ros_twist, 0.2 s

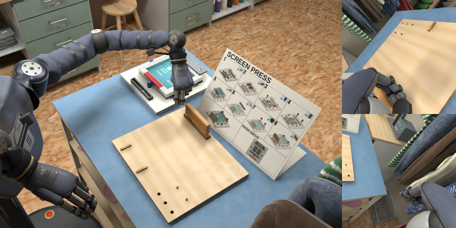R 361 -201 1199, 0 0 -100, 100 0 0, 96, tips 15 -12 123, 21 106 124, 4 106 125, -13 107 122, -28 104 102. L 535 411 972, 0 0 -100, -36 93 0, 29, tips 15 -24 124, 24 -67 126, 6 -68 125, -9 -40 59, -21 -40 53. Base. Camera 659 -585 1933, -10 68 -72, 99 15 0

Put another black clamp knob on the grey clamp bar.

right_twist: {linear: {x: 0.000, y: 0.000, z: 0.000}, angular: {x: 0.00, y: 0.00, z: 0.00}}
right_gripper: {position: 0.096}
right_thumb: {thumb_x: 0.000, thumb_y: 0.000, thumb_z: 0.000}
right_index: {index_x: 0.000, index_y: 0.000, index_z: 0.000}
right_middle: {middle_x: 0.000, middle_y: 0.000, middle_z: 0.000}
right_ring: {ring_x: 0.000, ring_y: 0.000, ring_z: 0.000}
right_little: {little_x: 0.000, little_y: 0.000, little_z: 0.000}
left_twist: {linear: {x: 0.038, y: 0.148, z: 0.095}, angular: {x: 0.00, y: 0.00, z: 1.14}}
left_gripper: {position: 0.014}
left_thumb: {thumb_x: 0.000, thumb_y: 0.000, thumb_z: 0.000}
left_index: {index_x: 0.000, index_y: 0.000, index_z: 0.000}
left_middle: {middle_x: 0.000, middle_y: 0.000, middle_z: 0.000}
left_ring: {ring_x: 0.000, ring_y: -0.005, ring_z: -0.005}
left_little: {little_x: 0.000, little_y: -0.001, little_z: -0.005}
cmd_vel: {linear: {x: 0.000, y: 0.000}, angular: {z: 0.00}}
